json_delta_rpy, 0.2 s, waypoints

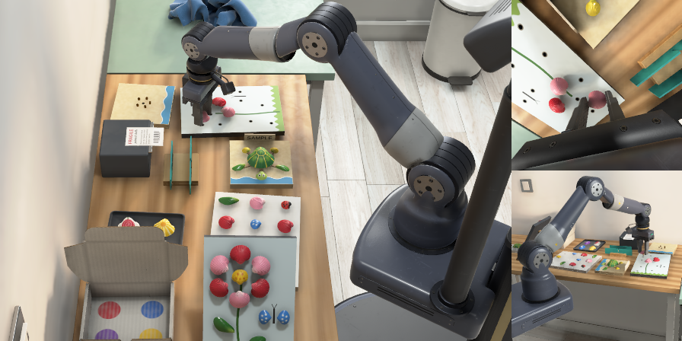R 652 -20 847, 1 -2 -100, -9 100 -2, 33. Camera -189 1253 2230, 33 -61 -72, -86 -51 4

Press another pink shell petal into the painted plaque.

{"arm": {"position": {"x": -0.2, "y": 0.4, "z": -9.8}, "grip": 0.21}}
